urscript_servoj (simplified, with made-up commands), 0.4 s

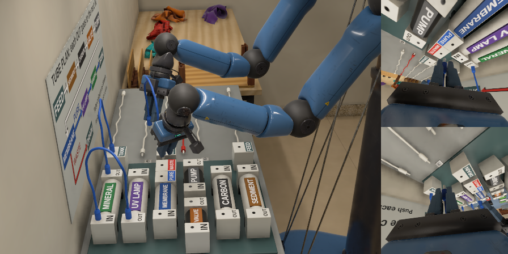R joints -9 29 88 20 -93 -36, 653 -53 152, 31 39 -87, -77 64 1, 13. L joints 4 31 84 29 -104 -63, 642 144 153, 17 -47 -87, 94 35 0, 13. Torso joints 726. Base. Camera 784 1288 848, -16 -86 -48, -98 20 -3
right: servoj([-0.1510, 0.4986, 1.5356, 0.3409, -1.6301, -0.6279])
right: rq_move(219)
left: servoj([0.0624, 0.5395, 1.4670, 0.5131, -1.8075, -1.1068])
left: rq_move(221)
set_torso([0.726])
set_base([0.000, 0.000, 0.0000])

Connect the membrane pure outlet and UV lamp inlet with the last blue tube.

right: servoj([-0.1513, 0.4941, 1.5465, 0.3408, -1.6339, -0.6262])
right: rq_move(255)
left: servoj([0.0624, 0.5349, 1.4786, 0.5137, -1.8116, -1.1042])
left: rq_move(255)
set_base([0.014, 0.000, -0.0001])
